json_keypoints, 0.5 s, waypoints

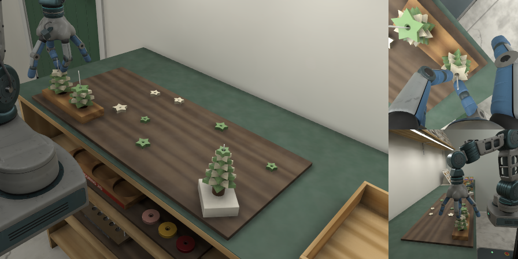R 356 330 130, -1 0 -100, 1 100 0, 9, tips 0 -13 157, 97 0 156, 0 14 158, -98 0 156. Base. Camera -202 -710 639, 64 54 -54, 67 -74 6
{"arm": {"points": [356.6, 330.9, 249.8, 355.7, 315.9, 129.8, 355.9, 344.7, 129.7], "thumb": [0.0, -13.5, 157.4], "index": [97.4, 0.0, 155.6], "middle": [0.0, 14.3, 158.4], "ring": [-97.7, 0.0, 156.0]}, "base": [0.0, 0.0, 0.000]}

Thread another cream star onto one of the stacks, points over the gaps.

{"arm": {"points": [356.2, 330.2, 248.7, 355.6, 316.0, 128.7, 355.8, 343.5, 128.6], "thumb": [0.0, -16.9, 156.3], "index": [117.1, 0.0, 143.8], "middle": [0.0, 15.9, 155.8], "ring": [-116.2, 0.0, 144.7]}}
